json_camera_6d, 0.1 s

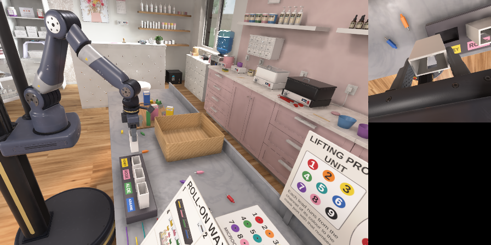R -236 58 897, -7 88 48, 34 47 -81, 57. Base. Camera 645, 7 -88 -47
{"arm": {"position": [-0.236, 0.058, 0.897], "rotation": [0.939, -0.105, 0.328, 0.338, 0.472, -0.814], "gripper": 0.057}, "base": [0.000, 0.000, 0.000]}

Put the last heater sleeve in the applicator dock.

{"arm": {"position": [-0.227, 0.089, 0.867], "rotation": [0.937, -0.108, 0.334, 0.344, 0.470, -0.813], "gripper": 0.046}, "base": [0.000, 0.000, 0.000]}
